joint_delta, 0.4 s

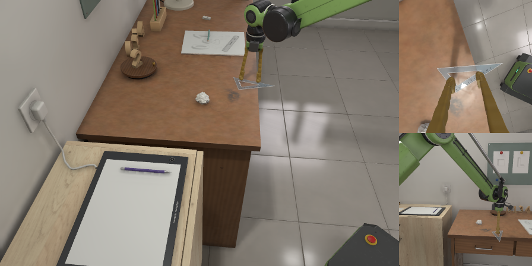R joints -4 47 128 0 89 57, 876 63 37, 0 0 -100, -80 -60 0, 49. Torso joints 171. Camera 192 881 755, 55 -46 -70, -64 -77 0

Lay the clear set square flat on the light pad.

R508490513502502175500
